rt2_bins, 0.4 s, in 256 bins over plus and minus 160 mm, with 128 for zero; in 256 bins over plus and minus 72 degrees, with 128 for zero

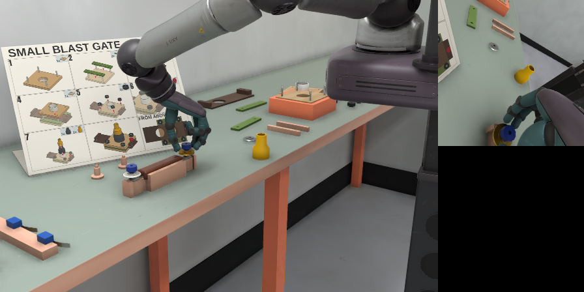R 449 186 63, 0 0 -100, -58 -81 0, 28, tips 15 25 124, 23 69 125, 6 69 125, -10 40 66, -22 39 60. Base. Camera -133 1173 448, 43 -84 -32, -89 -45 0

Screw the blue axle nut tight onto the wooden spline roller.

0 128 128 127 128 128 127 201 128 131 128 128 125 128 128 124 128 128 128 128 128 128 128 128 128 128
